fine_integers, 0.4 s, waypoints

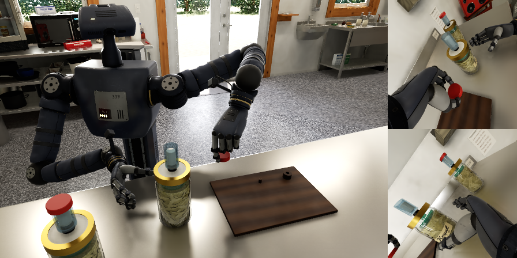R 405 198 89, 26 97 0, 97 -26 -1, 96, tips 15 -12 123, 21 106 124, 4 106 125, -13 107 122, -28 103 103. L 341 420 167, 0 0 -100, -89 46 0, 23, tips 15 -21 124, 15 -73 125, 6 -45 63, -10 -43 56, -22 -42 51. Camera 937 420 568, -87 -12 -48, -13 99 -2
40545,19823,8859,-14038,-10700,-13943,9600,1509,-1174,12283,2087,10574,12379,398,10605,12513,-1263,10707,12162,-2783,10344,10275,34083,42029,16694,-16380,26808,74,2273,1544,-2146,12400,1509,-7321,12515,618,-4516,6285,-1049,-4266,5581,-2219,-4224,5079

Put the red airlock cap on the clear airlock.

40562,19820,8853,-14039,-10703,-13936,9600,1513,-1188,12279,2133,10618,12363,406,10593,12505,-1255,10740,12166,-2828,10544,10188,40247,34726,26583,-16381,26821,23,755,1638,-3737,12044,1697,-5655,12082,620,-4445,6246,-1023,-4253,5602,-2164,-4181,5105
